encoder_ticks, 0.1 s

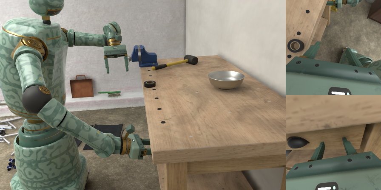R joints 64 67 -94 77 -83 -36 3, 630 -451 41, 95 19 -26, 20 -98 1, 58. L joints 95 13 -70 106 -130 95 -20, 475 -93 270, 8 -51 -86, -99 -15 0, 84. Torso joints 172. Camera 561 -1279 590, 2 93 -36, 100 -5 -6
2778,2805,982,2929,1103,1643,2084,58,3133,2195,1255,3256,572,3129,1816,84,172

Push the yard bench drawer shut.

2788,2784,981,2896,1084,1655,2104,58,3132,2193,1254,3249,574,3128,1812,84,172
